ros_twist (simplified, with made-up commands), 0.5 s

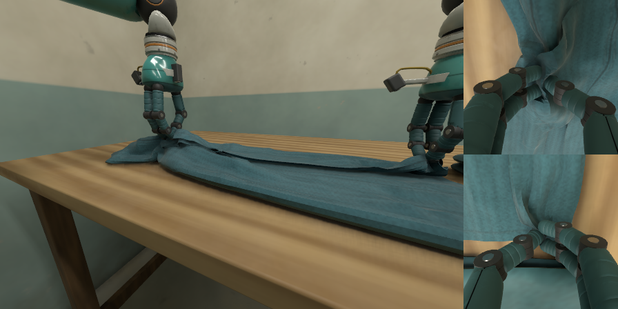R 580 -86 49, 0 -1 -100, 98 18 -1, 0, tips 0 -6 146, 12 5 147, -12 6 147. L 381 366 72, 0 0 -100, 98 18 0, 0, tips 0 12 146, 12 -6 147, -12 -5 147. Base. Head 34 15. Camera 165 52 114, 80 54 -26, 56 -83 0

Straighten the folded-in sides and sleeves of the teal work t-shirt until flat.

right_twist: {linear: {x: 0.000, y: 0.000, z: 0.000}, angular: {x: 0.00, y: 0.00, z: 0.00}}
right_gripper: {position: 0.000}
right_thumb: {thumb_x: 0.000, thumb_y: 0.000, thumb_z: 0.000}
right_index: {index_x: 0.000, index_y: 0.000, index_z: 0.000}
right_middle: {middle_x: 0.000, middle_y: 0.000, middle_z: 0.000}
left_twist: {linear: {x: -0.011, y: -0.002, z: -0.018}, angular: {x: 0.00, y: 0.00, z: 0.00}}
left_gripper: {position: 0.000}
left_thumb: {thumb_x: 0.000, thumb_y: 0.000, thumb_z: 0.000}
left_index: {index_x: 0.000, index_y: 0.000, index_z: 0.000}
left_middle: {middle_x: 0.000, middle_y: 0.000, middle_z: 0.000}
cmd_vel: {linear: {x: 0.000, y: 0.000}, angular: {z: 0.000}}
head: {pan: 0.00, tilt: 0.00}
